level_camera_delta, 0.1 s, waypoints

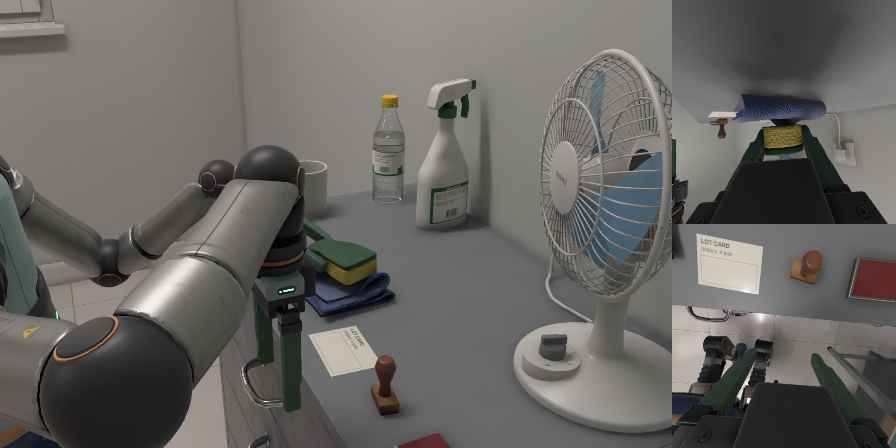R -68 449 604, -1 100 0, 39 0 -92, 80. L -16 462 921, 79 38 -48, 52 1 86, 46. Camera 513, 0 40 91, 100 1 0

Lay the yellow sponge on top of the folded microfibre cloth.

R500500500 L500517500500498500499
